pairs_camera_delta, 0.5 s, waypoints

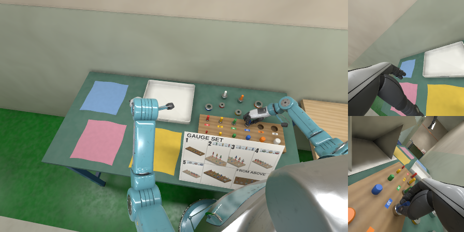R 429 37 1050, -6 49 87, -98 -17 3, 4, tips 16 37 124, 22 54 125, 4 57 125. L -126 1 754, 2 52 86, 55 71 -44, 96, tips 15 12 123, 21 -106 124, 4 -106 125. Base. Camera 1834, -2 -52 -86

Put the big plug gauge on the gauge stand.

R: position x=+0 y=+4 z=+6 rotation rx=+0.1 ry=+0.0 rz=+0.0 grip=-4 thumb thumb_x=+2 thumb_y=+14 thumb_z=-5 index index_x=-1 index_y=-7 index_z=-3 middle middle_x=+1 middle_y=-6 middle_z=-3 | L: position x=+0 y=+0 z=+0 | base forward=+0 left=+0 turn_left=+0.0
